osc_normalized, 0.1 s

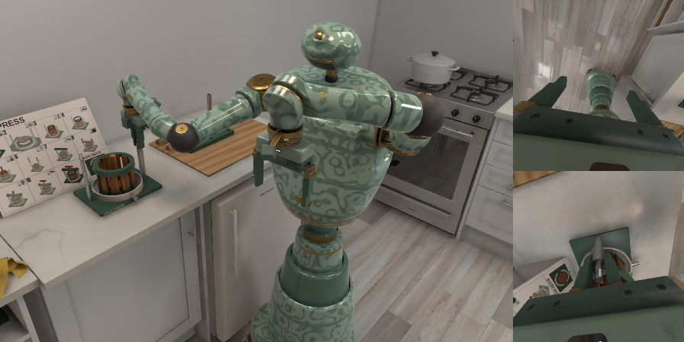R 303 -603 159, -1 0 -100, 10 100 0, 21. L 504 145 379, 0 0 -100, 0 -100 0, 110. Base. Camera 1154 562 894, -68 -51 -52, -61 79 2

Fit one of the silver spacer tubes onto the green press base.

[0.000, 0.000, 0.000, 0.000, 0.000, 0.000, 0.29, 0.000, 0.000, 0.000, 0.000, 0.000, 0.000, -1.00, 0.000, 0.000, 0.000]
